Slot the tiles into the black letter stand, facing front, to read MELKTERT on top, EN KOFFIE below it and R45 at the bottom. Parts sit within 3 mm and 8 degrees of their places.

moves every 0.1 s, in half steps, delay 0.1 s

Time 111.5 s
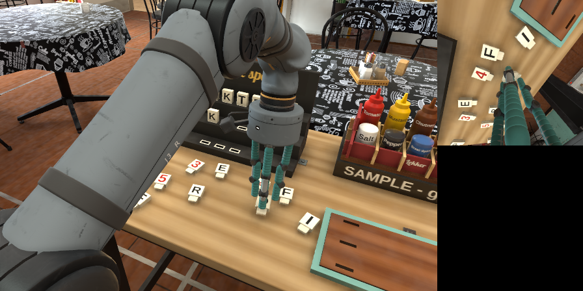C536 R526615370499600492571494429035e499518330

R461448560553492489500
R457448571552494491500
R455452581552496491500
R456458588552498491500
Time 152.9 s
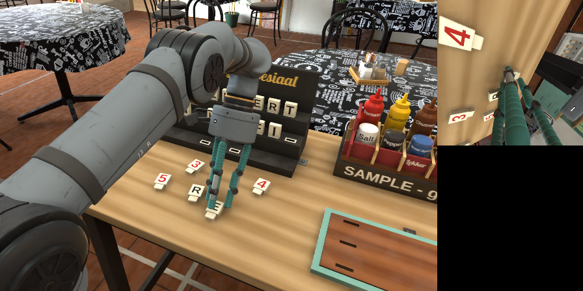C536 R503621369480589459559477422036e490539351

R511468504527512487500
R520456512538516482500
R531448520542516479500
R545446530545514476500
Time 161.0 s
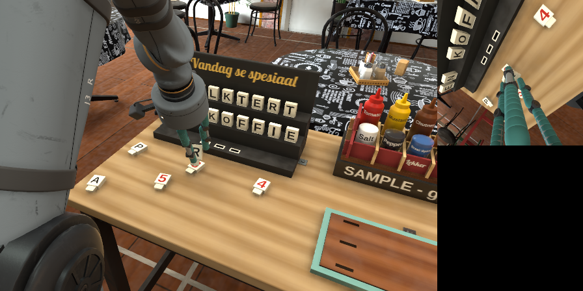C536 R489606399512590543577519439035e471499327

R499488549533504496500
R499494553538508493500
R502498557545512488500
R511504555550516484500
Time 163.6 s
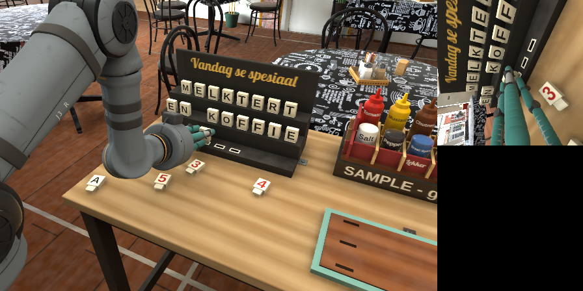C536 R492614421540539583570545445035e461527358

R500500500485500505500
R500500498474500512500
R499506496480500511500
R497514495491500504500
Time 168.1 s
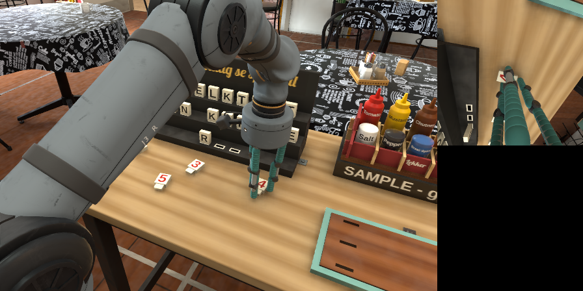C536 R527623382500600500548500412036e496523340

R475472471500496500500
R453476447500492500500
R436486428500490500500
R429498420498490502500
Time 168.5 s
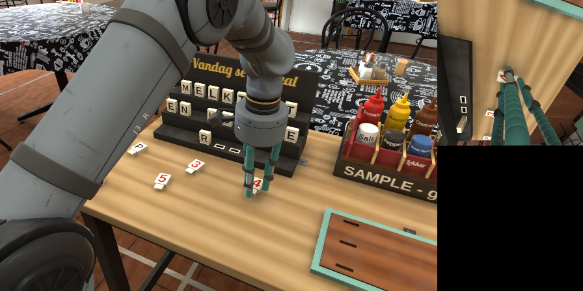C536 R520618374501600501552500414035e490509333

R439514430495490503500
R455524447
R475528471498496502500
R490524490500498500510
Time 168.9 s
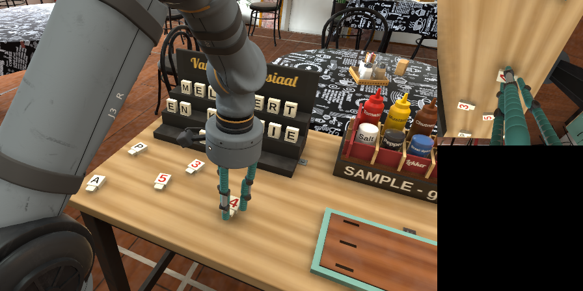C536 R508621361500600500556500417035e486504329

R498514498500500500509
hold
hold
R500500500498500502500
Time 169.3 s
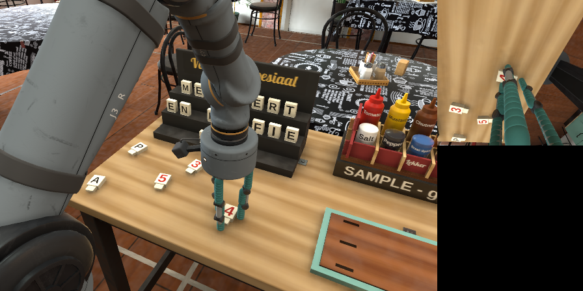C536 R507624361500600500557500418044e486505330

R500498502493500505500
R501496504486500508500
R504494509476500510500
R506492513469500513500
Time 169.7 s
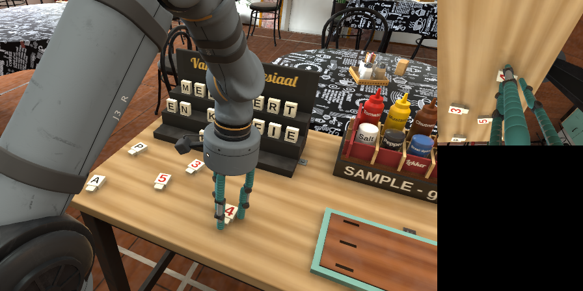C536 R508623361496600493557496418044e488509334

R505494515469498515500
R507498516469498515500
R508500514469500513500
R506502511474500512500
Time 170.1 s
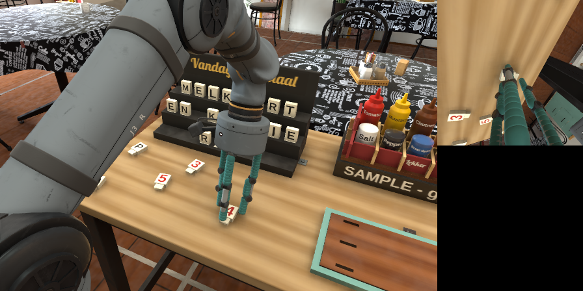C536 R509622364485594469559483421044e493528345

R503502507480500509500
R502502502487500504500
R500502502
hold
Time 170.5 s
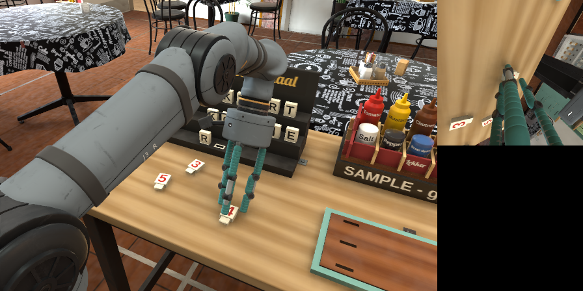C536 R510622366480588458559476423044e494542349

R500500500500500500500
hold
R500500500500500500491
hold
hold
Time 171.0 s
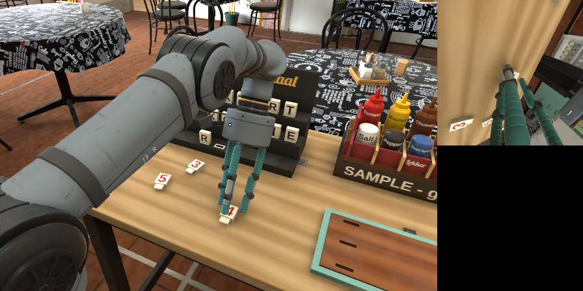C536 R510622366480588457559476423042e494542350

hold
R500500500500500500490
R500494500504500499500
R500488502511500496500
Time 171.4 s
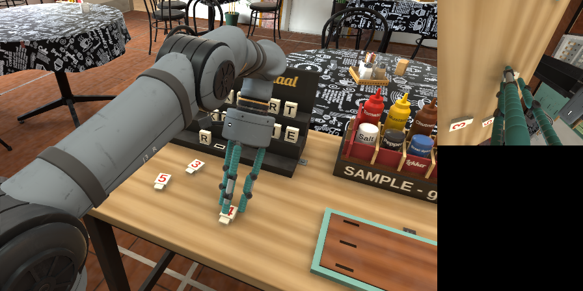C536 R510622366480588458559476423036e494540349

R497480506520500491500
R494474511531500487500e486390451
R488468522540502483500e475382437
R483460536548502480500e459384434
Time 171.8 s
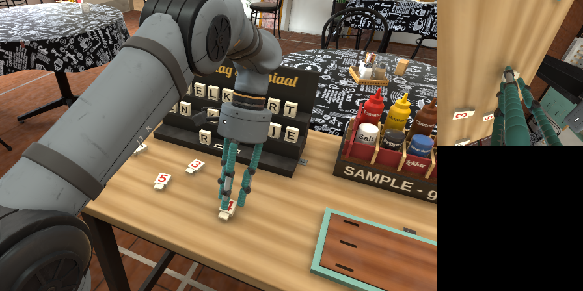C536 R509617368488596474558486420035e490518340

R478458555553502479500
R473460570553500477500
R475464581553500477500
R478470589553500477500
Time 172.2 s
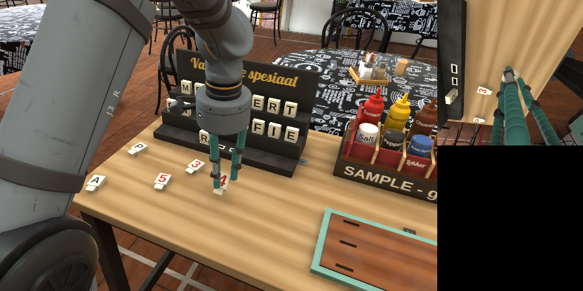C536 R504609381505599513556508418035e478500328

R483476584549500478500
R488486567538500482500
R492494554531500485500
R493498548529498487500
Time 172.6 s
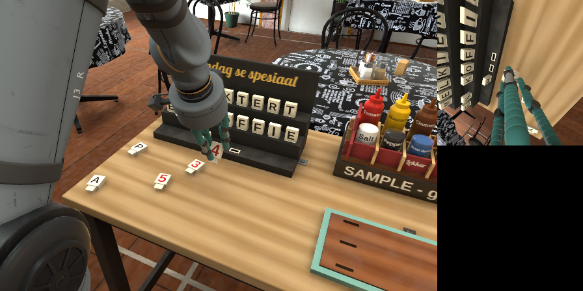C536 R500604397519588544558526423035e470497328

R495500550531498485500
R502506555540500481500e481530547
R511512555545502478500
R519520544543502477500
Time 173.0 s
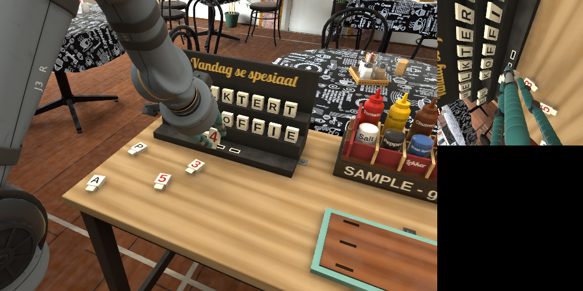C536 R499604409528570566562539432035e466503338

R514524533536500482500
R509520520525500486500
R504514509516500491500
R502512502
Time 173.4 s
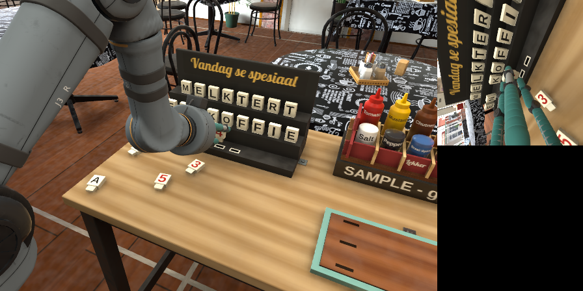C536 R502608415536549580567546442035e470515347

R500512502
R500510500
hold
hold
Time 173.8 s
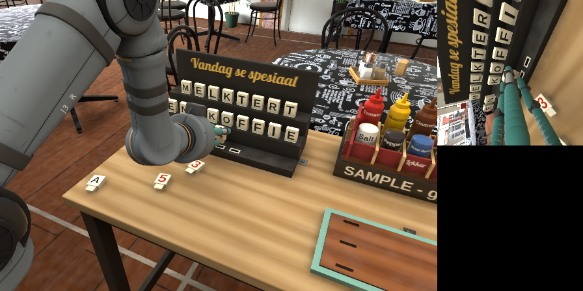C536 R502610415536547581567547443035e470517349

hold
hold
R500508500500500502500
R498516498
R498520498500500502500
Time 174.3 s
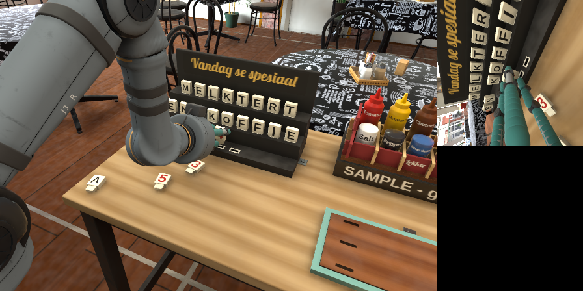C536 R502611415536547581567547443035e471519349

R500518500
R502518500
R502518498
R500512500
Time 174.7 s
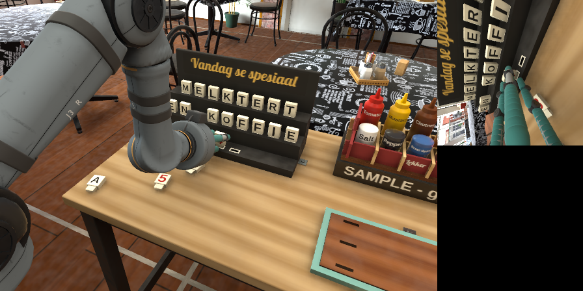C536 R502615415535547581567547443035e472522351

hold
hold
R500502498498502500510
R500502498498502500503
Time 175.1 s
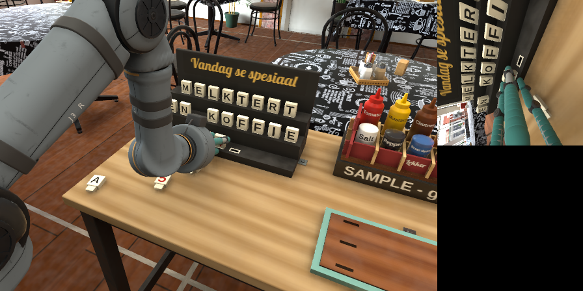C536 R502616415536547581567547443035e472523351

R500500498498500502500
R499496496493498503500
R496490489485498505505
R487482479470496511500
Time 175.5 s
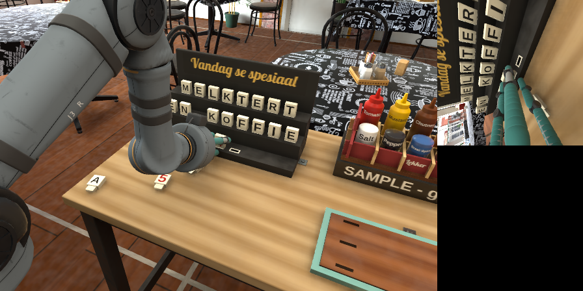C536 R502616414535551579566546441039e471518349

R479476472457494515500
R467472459450492516500
R452474453448492517500
R440480451448492517500
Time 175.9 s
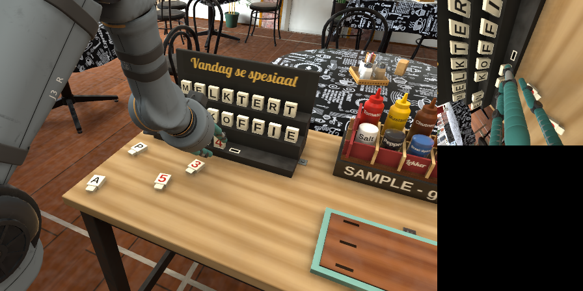C536 R496611407525576560565533431044e464501337

R432486451448494517500
R429496455448494517500
R433506464448492517500
R440514471448492517500
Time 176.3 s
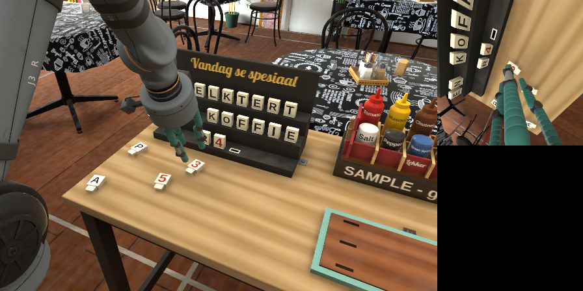C536 R482608397512595527565513425044e459500337

R449518477448494517500
R458524482448494517500
R469526490450492517500
R482526497456494517500
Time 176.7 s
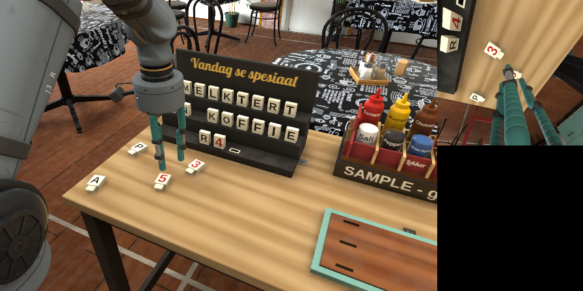C536 R472612392499599489569493428044e460515352

R492526499463496512500
R496520499474496508500
R498514502485498505500
R500510500
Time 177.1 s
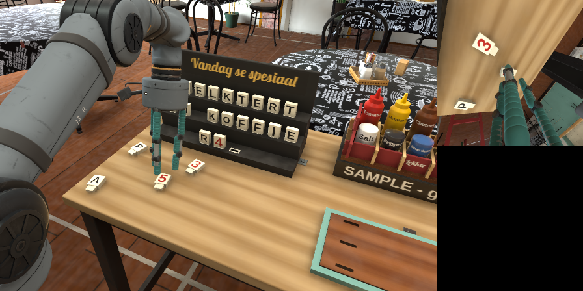C536 R470616392491593466572482433044e462537362

R500508500498500502500
hold
hold
hold
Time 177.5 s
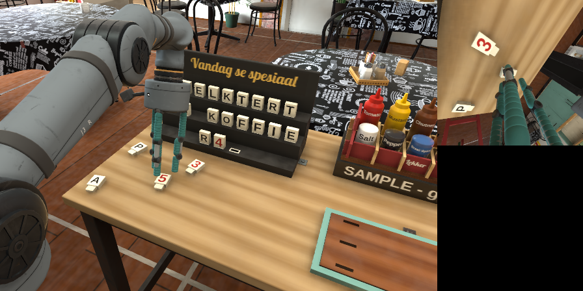C536 R470617392490593464572481433044e462540363

hold
R500512500
R500524500
R500526500500498500500
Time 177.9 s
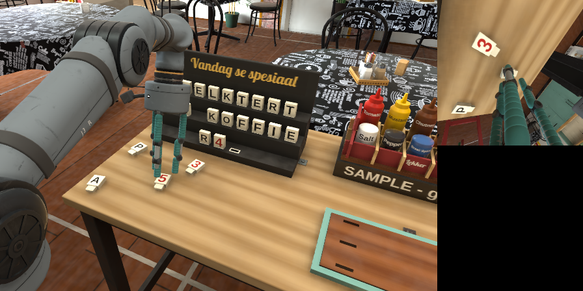C536 R470620392490593464572481433044e463541363

R500520500500498500492
hold
R500502502
hold
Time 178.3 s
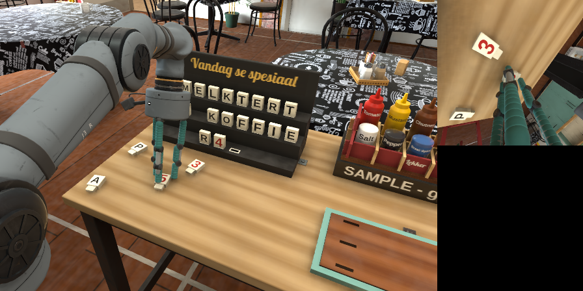C536 R470622392491593463572481434037e462543363

R500500500502500500490
R502494500504500499500
R504488501509502496500
R508482501519502493500
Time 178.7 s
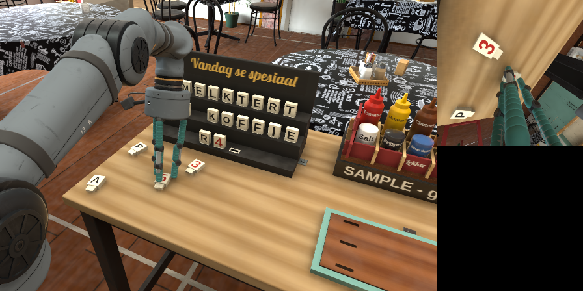C536 R471621392492594467572482433035e462537362

R510476500530504491500e503386448
R516472499537504488500e505386436
R535466500543506485500
R550462505551506485500
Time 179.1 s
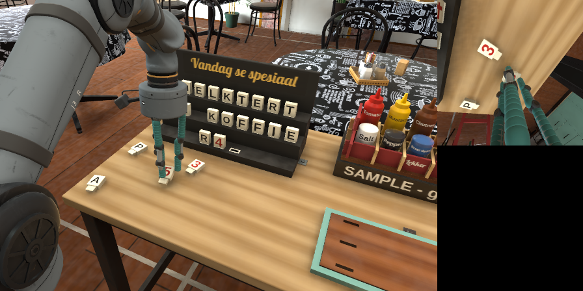C536 R475616392501600493568495427035e463512348

R567460510554506483500
R578460516554506481500
R585466523554506481500
R586472532556506482500
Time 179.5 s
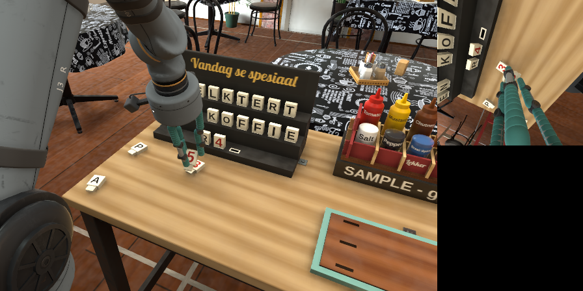C536 R491607395515593534566517426035e467498331

R581480537556504482500
R570490541554504481500
R557500543552506481500
R549508541550508481500
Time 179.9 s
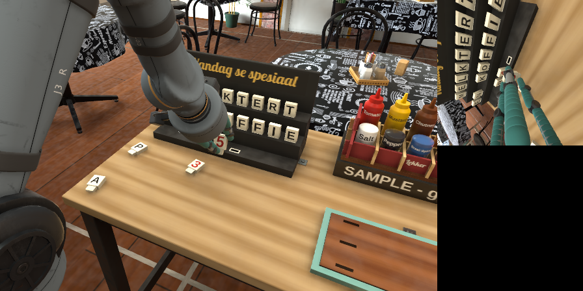C536 R506604404527569567566537435035e473501333

R536516537548506480500
R523522531544504483500
R510522522533504488500
R504518513520502491500
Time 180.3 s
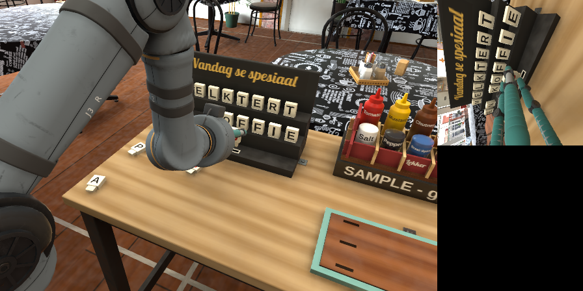C536 R512607410537542583568548445035e481518345

R501514508509500496500
R500512502
hold
R500504502
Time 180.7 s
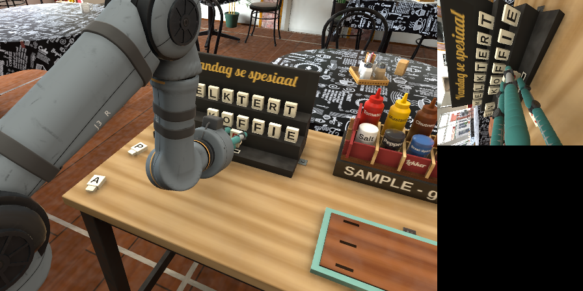C536 R512610411538537585569549447035e483524347

R500504502
hold
hold
hold
R498508500
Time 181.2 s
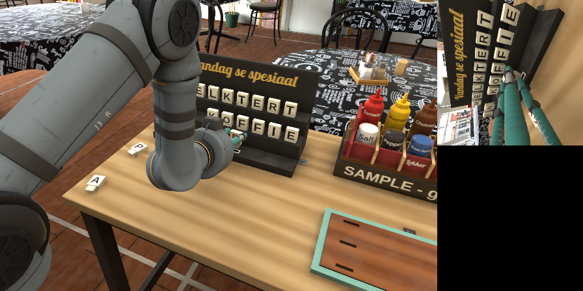C536 R512610411538538585569549447035e483524348

R498516500
R500520500
R500516500
R500510500
